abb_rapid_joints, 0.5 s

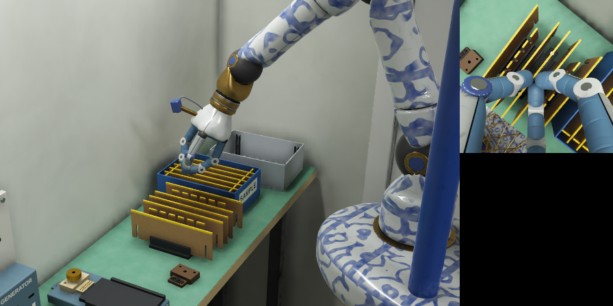R joints -15 16 6 119 38 29 50, 475 240 167, 22 43 -88, 52 -81 -27, 3, tips 0 -13 145, 7 3 144, -7 3 144. Torso joints 518. Base. Camera -520 1029 808, 67 -61 -43, -67 -74 2
MoveAbsJ [-15.0,16.4,6.0,118.7,38.3,28.5,50.0], vmax, fine, tool0;
g_MoveTo 2.5;
Set_thumb [0.0,-12.5,144.7];
Set_index [6.8,3.4,143.7];
Set_middle [-6.8,3.4,143.7];
Set_torso [517.8];
Set_base [0.0,0.0,0.0];

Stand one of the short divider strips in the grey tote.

MoveAbsJ [-33.3,24.6,-10.9,109.6,12.0,34.5,82.1], vmax, fine, tool0;
g_MoveTo 13.6;
Set_thumb [0.0,-15.1,146.6];
Set_index [12.4,7.9,146.8];
Set_middle [-12.4,7.9,146.8];
Set_base [0.1,0.1,0.0];
